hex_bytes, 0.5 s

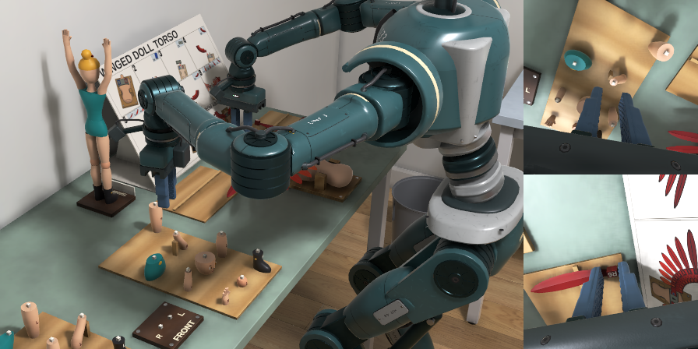R -44 885 1725, 0 100 0, -88 0 48, 20. L -172 770 1233, 0 100 0, 29 0 96, 22. Base. Camera 909, 0 50 86, 100 -1 0

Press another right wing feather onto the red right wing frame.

808807800800800800E01800800800800800800CD5800800800
